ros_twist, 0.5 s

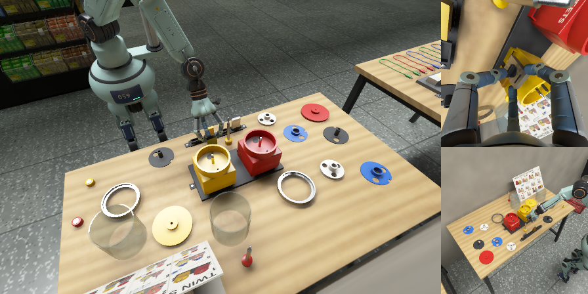R 561 266 119, 49 1 -87, 87 0 49, 36, tips 0 -23 144, 27 11 145, -25 10 145. Base. Camera 1110 97 718, -61 23 -76, 39 92 -3

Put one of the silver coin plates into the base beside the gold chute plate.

twist: {linear: {x: 0.037, y: 0.002, z: -0.045}, angular: {x: 0.00, y: 0.00, z: 0.00}}
gripper: {position: 0.021}
thumb: {thumb_x: 0.000, thumb_y: 0.000, thumb_z: 0.000}
index: {index_x: 0.000, index_y: 0.000, index_z: 0.000}
middle: {middle_x: 0.000, middle_y: 0.000, middle_z: 0.000}
cmd_vel: {linear: {x: 0.000, y: 0.000}, angular: {z: 0.000}}
